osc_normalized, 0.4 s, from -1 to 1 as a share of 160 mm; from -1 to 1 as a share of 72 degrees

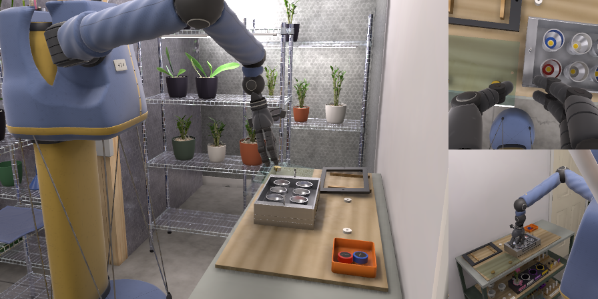R 721 -82 140, 26 -2 -97, -3 -100 2, 35, tips 0 -30 176, 15 27 178, -15 29 178. Base. Camera 870 -1510 551, -21 94 -26, 98 22 -1

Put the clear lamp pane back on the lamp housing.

[-0.155, 0.279, -0.060, 0.116, -0.126, -0.340, 0.60, 0.000, 0.012, 0.002, 0.000, -0.006, 0.001, 0.000, -0.009, 0.002, 0.000, 0.000, 0.000]
